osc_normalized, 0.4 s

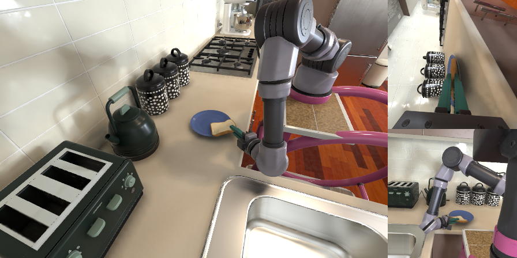R 517 200 43, 65 -73 -22, -15 17 -97, 5. Camera 461 789 562, 28 -69 -67, -94 -35 -3

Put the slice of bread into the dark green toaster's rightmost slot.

[0.070, 0.017, 0.131, -0.280, 0.362, 0.136, 0.84]
